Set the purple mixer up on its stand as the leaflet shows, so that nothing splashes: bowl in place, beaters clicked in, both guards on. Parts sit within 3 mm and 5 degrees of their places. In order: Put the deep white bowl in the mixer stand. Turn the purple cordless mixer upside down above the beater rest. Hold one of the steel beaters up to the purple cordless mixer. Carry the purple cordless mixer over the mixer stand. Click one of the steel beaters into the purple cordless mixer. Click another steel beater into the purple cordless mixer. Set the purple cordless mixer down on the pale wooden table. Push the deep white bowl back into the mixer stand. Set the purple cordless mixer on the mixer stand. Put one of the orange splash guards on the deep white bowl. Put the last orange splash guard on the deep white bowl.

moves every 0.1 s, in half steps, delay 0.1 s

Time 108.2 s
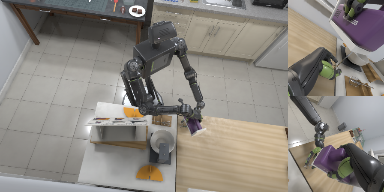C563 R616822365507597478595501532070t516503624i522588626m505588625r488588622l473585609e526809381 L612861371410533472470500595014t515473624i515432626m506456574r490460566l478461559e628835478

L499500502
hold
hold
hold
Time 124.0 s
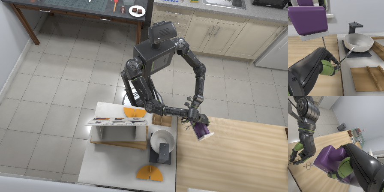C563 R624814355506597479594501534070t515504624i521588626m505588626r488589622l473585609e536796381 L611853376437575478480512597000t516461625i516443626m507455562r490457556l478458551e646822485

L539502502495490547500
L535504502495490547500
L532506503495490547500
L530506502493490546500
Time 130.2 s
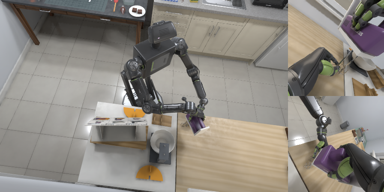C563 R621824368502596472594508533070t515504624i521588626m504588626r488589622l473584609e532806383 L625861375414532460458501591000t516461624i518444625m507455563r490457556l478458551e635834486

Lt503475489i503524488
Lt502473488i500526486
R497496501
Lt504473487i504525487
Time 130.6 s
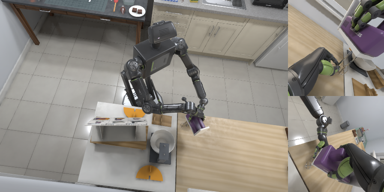C563 R621824367502596472594508533070t515504624i521588626m504588626r488589622l473584609e532806383 L625861375414532460458501591000t515460624i517445625m507455563r490457556l478458551e635833486

R497500501
R498502499496500500500
R496508498
R496514498493500501500
R495518497
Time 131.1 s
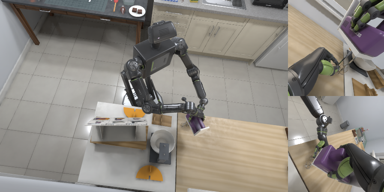C563 R621825367502596471594508533070t515504624i521588626m504588626r488589622l473584609e532807383 L625861375414532460458501591000t516460624i517445625m507455563r490457556l478458551e635833486

R495522497494500504500
R494524495494500504500
R496520496
R496520496494500504500
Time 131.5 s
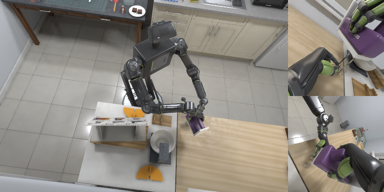C563 R621826367503595469594508533070t515503624i521587625m504588625r488588622l473584609e531807383 L625861375414532460458501591000t516459624i517445625m507455563r490457556l478458551e635833486

R495520497
Lt505474488
hold
R495518497496500503500
R496516498
R496510500499500502500
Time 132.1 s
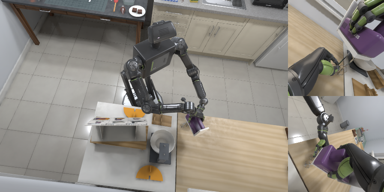C563 R621826367503595469594508534070t515503624i521587625m504588625r488588622l473584609e531807383 L625861375414532460458501591000t516459624i517445625m507455563r490457556l478458551e635833486

R496504503502500501500t501552488l501499500
R498496504502500501500
R497490505502500501500
R497484505
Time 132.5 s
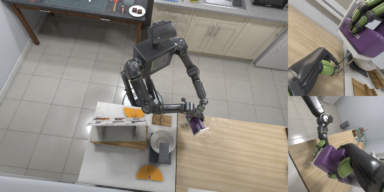C563 R621826367502596471594508534070t515503624i521587625m504588625r488588622l473584609e532807383 L625861375414532460458501591000t516460624i517445625m507455563r490457556l478458551e635833486

R497482505 L498498504
R498480504 L498496504
hold
R498484504
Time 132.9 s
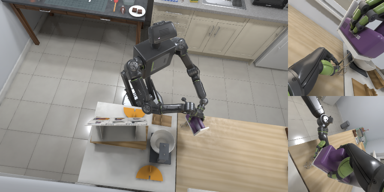C563 R621825367502596472594508534070t515503624i521588625m504588625r488588622l473584609e532807383 L626860375414532460458501591000t516460624i517445625m507455563r490457556l478458551e635833486

hold
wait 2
Lt502486495i501513495
L496502503t499500500i500501500
Lt500502500i500498500
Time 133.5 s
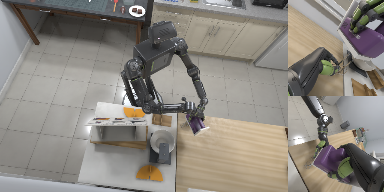C563 R621825367502596471594508534070t515503624i521588625m504588625r488588622l473584609e532806383 L626860375414531460458501591000t516461625i516444625m507455563r490457556l478458551e635833486

Lt500503500i500496500
Lt500511500i499489500m500500502r500501502l500501501
Lt499513499i499488499m500502506r500500504l501502505
Lt499512499i499490500m500501504r500501504l500501503
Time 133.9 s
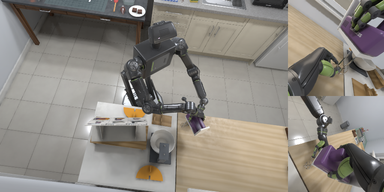C563 R621824367502596471594508534070t515503624i521588625m504588625r488588622l473584609e532806383 L625861375414532460458501591011t516470625i516434625m507455565r490458558l478459552e635833487

Rt502552488m500484497 L499496502t499504499i499498500m499500506r500502506l501501506
L508494506t499500500m499500506r500502505l501501504
L521494511r500501504
R497492501 L532492516m500500502l500500502
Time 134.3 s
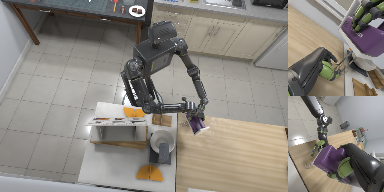C563 R621824368502596472594508534070t516503624i521588625m504588625r488588622l473584609e532806383 L628860376414532460458501591016t515475624i515432625m506456573r490460564l479461558e636833487

R497490501 L538490519m500500502r500500502l500500501e518488504
R491480496r500494499l499500500 L532492516l500500501
R484472487 L521494511
R470462471498502499500
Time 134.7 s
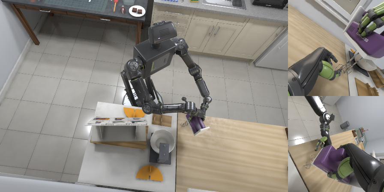C563 R620822366502596472594508534070t516503624i521588625m504588625r488588622l472584609e532805382 L635859379414532460458501591015t515474624i515432625m506457574r490460566l479461559e639831488

R459456457 L501496503500502500500
R450450448499504497500
R447448444499508497500r500493500l501500500
R449442445498510499500 L497496501
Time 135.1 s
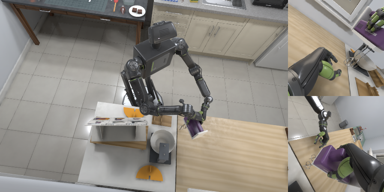C563 R611813355502596472595507530070t516503624i521588625m504588625r488588621l472584609e526801377 L635859379414532461459501591015t515474624i515432625m506457574r490460566l479461559e639831488

R450438448501510498500
R445436453501512498500
R439440452499516497500
R432448453499520497500
